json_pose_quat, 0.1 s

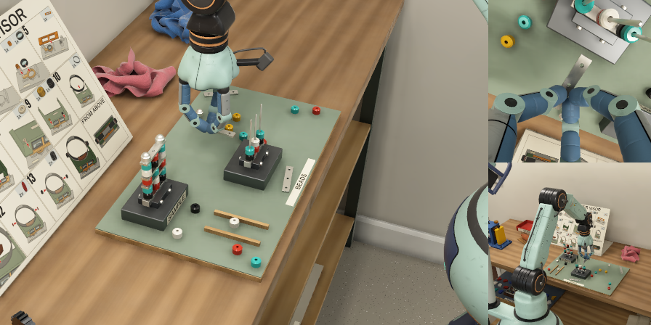R 495 11 88, -1 0 -100, 3 100 0, 1, tips 0 -12 146, 7 4 145, -5 4 145. Base. Camera 112 955 815, 25 -74 -62, -94 -35 4
{"arm": {"position": [0.495, 0.011, 0.088], "rotation": [0.003, -0.014, -1.000, 0.001], "gripper": 0.001, "thumb": [0.000, -0.012, 0.146], "index": [0.007, 0.004, 0.145], "middle": [-0.005, 0.004, 0.145]}, "base": [0.000, 0.000, 0.000]}

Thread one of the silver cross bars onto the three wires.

{"arm": {"position": [0.479, 0.007, 0.112], "rotation": [0.007, -0.230, -0.973, 0.003], "gripper": 0.000, "thumb": [0.000, 0.002, 0.138], "index": [-0.008, -0.005, 0.134], "middle": [0.010, -0.006, 0.134]}}
